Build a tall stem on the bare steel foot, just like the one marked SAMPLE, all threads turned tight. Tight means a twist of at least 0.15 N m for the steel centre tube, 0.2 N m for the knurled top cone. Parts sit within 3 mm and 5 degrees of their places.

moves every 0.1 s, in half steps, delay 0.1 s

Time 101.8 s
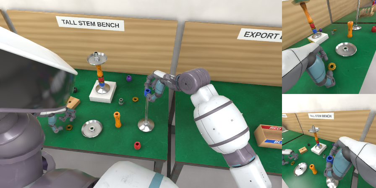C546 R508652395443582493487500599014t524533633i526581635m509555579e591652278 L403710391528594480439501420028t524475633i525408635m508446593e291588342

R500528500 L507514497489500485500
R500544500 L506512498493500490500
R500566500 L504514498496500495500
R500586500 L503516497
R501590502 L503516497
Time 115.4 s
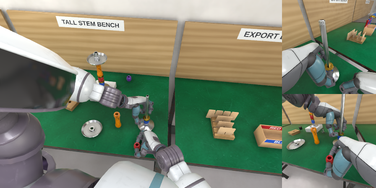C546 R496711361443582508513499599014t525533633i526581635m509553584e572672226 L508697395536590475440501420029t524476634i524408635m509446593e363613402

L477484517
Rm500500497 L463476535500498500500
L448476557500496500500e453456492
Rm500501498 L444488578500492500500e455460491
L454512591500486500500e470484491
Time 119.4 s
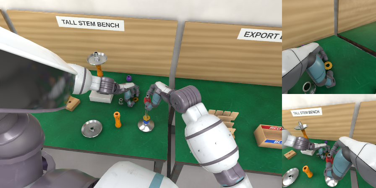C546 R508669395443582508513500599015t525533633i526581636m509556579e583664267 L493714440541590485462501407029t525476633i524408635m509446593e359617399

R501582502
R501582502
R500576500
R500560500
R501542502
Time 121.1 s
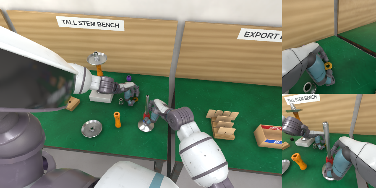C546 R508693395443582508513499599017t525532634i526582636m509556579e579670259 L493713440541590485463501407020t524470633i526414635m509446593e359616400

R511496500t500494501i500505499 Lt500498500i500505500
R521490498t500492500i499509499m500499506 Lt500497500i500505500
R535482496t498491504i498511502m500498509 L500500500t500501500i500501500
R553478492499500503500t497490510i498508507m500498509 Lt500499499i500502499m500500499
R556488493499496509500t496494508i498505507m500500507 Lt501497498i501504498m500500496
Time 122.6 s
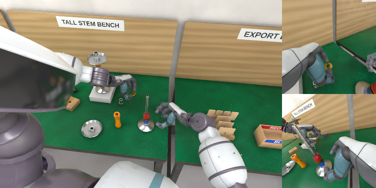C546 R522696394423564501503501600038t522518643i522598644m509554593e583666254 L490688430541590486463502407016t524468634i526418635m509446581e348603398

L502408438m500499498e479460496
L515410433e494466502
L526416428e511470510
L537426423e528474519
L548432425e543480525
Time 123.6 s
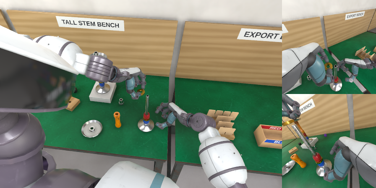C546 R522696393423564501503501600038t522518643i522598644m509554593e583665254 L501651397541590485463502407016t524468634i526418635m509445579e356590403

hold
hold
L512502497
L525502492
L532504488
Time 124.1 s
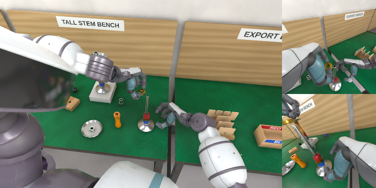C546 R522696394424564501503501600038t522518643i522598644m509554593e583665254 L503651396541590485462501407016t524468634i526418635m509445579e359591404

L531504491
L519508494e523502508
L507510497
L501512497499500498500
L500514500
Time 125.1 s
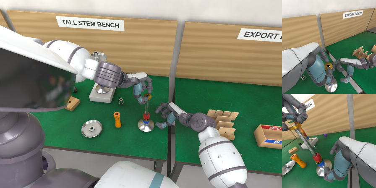C546 R522696394423564501503501600038t522518643i522598644m509554593e583665254 L509655394541590484462501407016t524468634i526418635m509445579e364594406

L500518500
L500540500e504520498
L500564500e506532498
L501574502e505542496
L500584500e501550493
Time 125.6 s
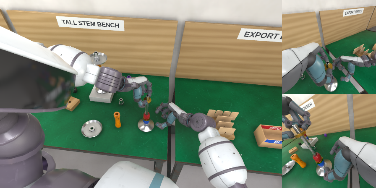C546 R522696394424564501503501600038t522518643i522598644m509554593e583666254 L509665394541590484462501407016t524468634i526418635m509445579e365601405

L498580501e505548491
L498570501e505540491
L500556500
L500536500
L499524498
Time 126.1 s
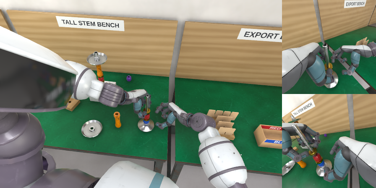C546 R522696394424564501503501600038t522518643i522598644m509554593e583665254 L509684394541590484462501407016t525468634i526418635m509445579e366611403

L500512500
hold
hold
hold
Lt500497498i501503499
Lt499500500i500501500
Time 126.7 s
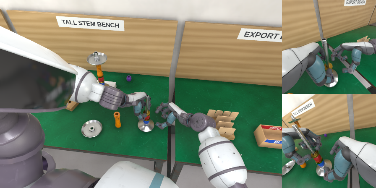C546 R522696394424564501503501600038t522518643i522598644m509554593e583666254 L509686394542590484463501407016t525468634i526418635m509445579e366612403

Lt500501500i500499500
hold
Lt500502500i500498500
Lt500504500i499495500m500501506
Lt500507500i499492500m500500507
Li499492500m500499509
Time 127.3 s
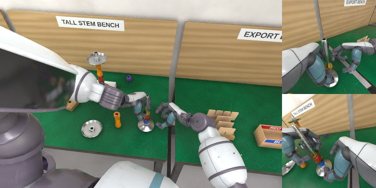C546 R522696394423564501503501600038t522518643i522598644m509554593e583666254 L509686394542590485463501407021t524471634i525415636m509445582e366612403

Lt500503499m500500508
Lm500501506
Lm500501504
L498500501i500500499
L496500502
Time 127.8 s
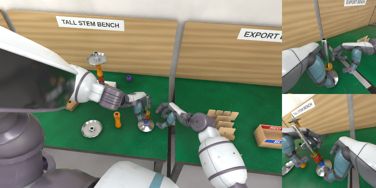C546 R522696394423564501503501600038t522518643i522598644m509554593e583666254 L509686394542590485463501407028t524475633i525408636m509446592e365612403

L494500502m500500501
L489496505
L478488509
L459476516e457468492
L438464522
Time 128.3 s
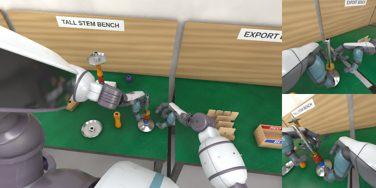C546 R522696394423564501503501600038t522518643i522598644m509554593e583666254 L506685396542590485463501407028t524475633i525408635m509446593e362611402

L423458522498504496500
L411462516495510493500e390454456
L409478511493514490500e388458446
L407504507493514490500e393470439
L410532508491516489500e410484438
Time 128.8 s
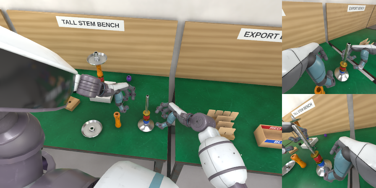C546 R522696393423564501503501600038t522518643i522598644m509554593e583666254 L483676400545587479456501410028t524475633i525408635m509446593e332598390

L417552510489520485500e426488445
L426564510489520485500e450490460
L434570509490518487500e473486479
L447562508492514491500e491484493
L463544505493510494500
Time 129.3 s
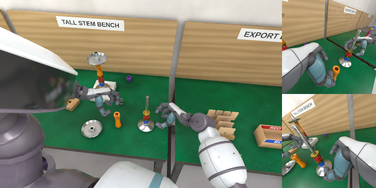C546 R522696393424564501503501600038t522518643i522598644m509554593e583666254 L464689401550579465443500418028t524475633i525408635m509446593e321596381

R500502500 L479528502497506497500
hold
L497504499
hold
hold
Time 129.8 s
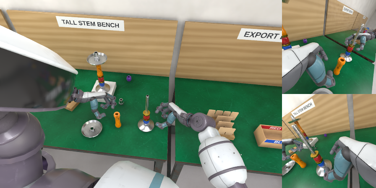C546 R522696394423564501503501600038t522518643i522598644m509554593e583665255 L459695402551577461439500421028t524475633i525408635m509446593e321594381

L512506493
L525512483
L533518475
L535518474
L531518476
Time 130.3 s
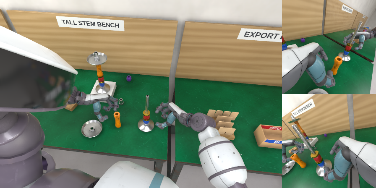C546 R522696394424564501503501600038t522518643i522598644m509554593e583665255 L464698398550577461439500421028t524475633i525408635m509446593e323602381

L528514479
L523512483
L518510486
L511506491
hold
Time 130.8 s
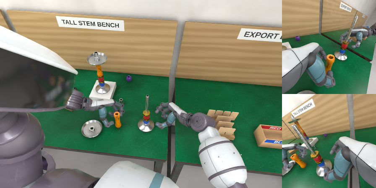C546 R522696394424564501503501600038t522518643i522598644m509554593e583665255 L471702393551577461439500421028t524475633i525408635m509446593e325610381

hold
hold
Lt500497500i500503500
Lt500495500i501505500
hold
Lt500496500i501504500
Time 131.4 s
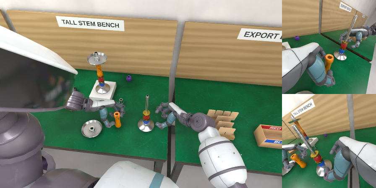C546 R522696394424564501503501600038t522518643i522598644m509554593e583665255 L471702393551577461439500421023t524472633i525412635m509446593e325610381

Li500504500
Lt500498500i500504500
Lt499498500i500504500
Lt500497500i501504500
Lt500497500i501504500
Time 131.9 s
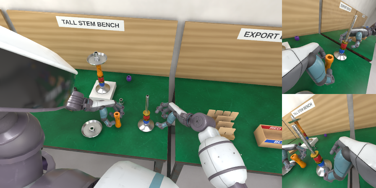C546 R522696394423564501503501600038t522518643i522598644m509554593e583665255 L471702393551577461439500421016t524468633i526418635m509446593e325610381

Lt500497500i500504500
Lt500497500i500504500
Lt500497500i500501500
Lt500500499
Lt500499499i500502499m500500497
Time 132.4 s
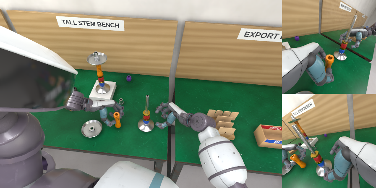C546 R522696394424564501503501600038t522518643i522598644m509554593e583665255 L471702393551577461439500421011t524465633i526421635m509446593e325610381

Lt500497498i501505498m500501496
hold
L502488499t500495499i501506498m500500496
L503470501m500500496
L512446503m500500496
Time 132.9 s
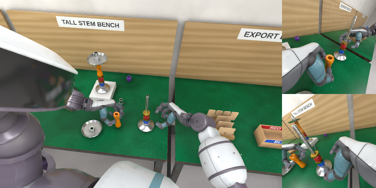C546 R522696394423564501503501600038t522518643i522598644m509554593e583665255 L471699393551577461439500421010t524464633i526423635m509446587e325608381

L527424508m500500496e510450524
L539410509
L547402513m500500496
L549400514
L548400514m500499497
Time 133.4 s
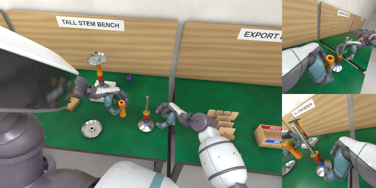C546 R522696394423564501503501600038t522518643i522598644m509554593e583666255 L480678396551577461439500421010t524464633i526423635m509446582e328598386

L548400514e530442529
L550398515e534440529
L550400515t501495498m500499499e535442526
L549402514e536446524
L540414511499500498500e531452517
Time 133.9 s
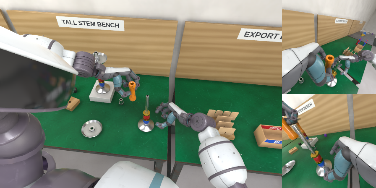C546 R522696394423564501503501600038t522518643i522598644m509554593e583666255 L493651399551577461439500421010t524464633i526423635m509445579e336584394

L530436509
L518462506
hold
hold
hold
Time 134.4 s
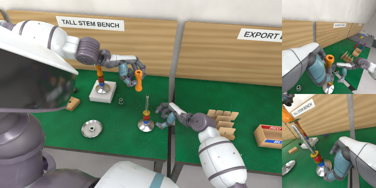C546 R522696394423564501503501600038t522518643i522598644m509554593e583666255 L499639401551576461439500421011t524464633i526423635m509444579e341576397

L500500500
L507500495
L520502487
L534504477
L542502471
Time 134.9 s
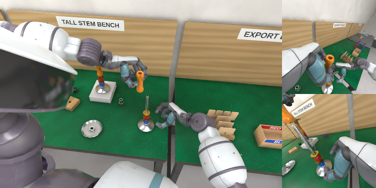C546 R522696394424564501503501600038t522518643i522598644m509554593e583666255 L503639398551576460439500421011t524464633i526423635m509444579e345577399

L538506473e537510519
L526508480
L513512490
L505514496
L500524500
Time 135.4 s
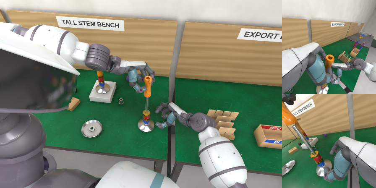C546 R522696394424564501503501600038t522518643i522598644m509554593e583666255 L509642394551576461439500421011t524464633i526423635m509444579e351580402

L498532501
L498548501
L500568500e507540501
L500580500
L500584500
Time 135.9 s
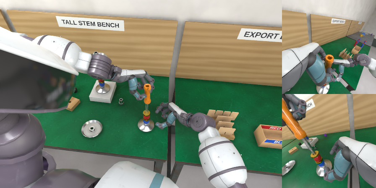C546 R522696394424564501503501600038t522518643i522598644m509554593e583666255 L509657394551576460439500421011t525464633i526422635m509444579e352590402

L498578501
L498564501
L498546501e506526498
L498530501e504514498
L498516501e504508498
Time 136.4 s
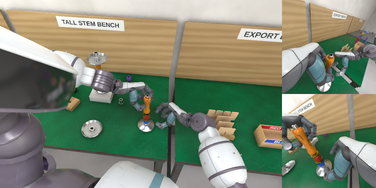C546 R522696394424564501503501600038t522518643i522598644m509554593e583666255 L509672394551576460439500421011t525464633i526423635m509444579e354600401

L498508501e502504499
Le499506498
hold
hold
Lt500498499i501503499
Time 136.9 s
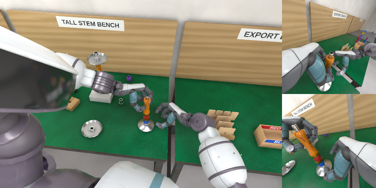C546 R522696394423564501503501600038t522518643i522598644m509554593e583666255 L509673394551576461439500421010t525464633i526422635m509444579e354601401

Lt499500500i500501500
Lt500501500i500499500
hold
Lt500501500i500499500
Lt500502500
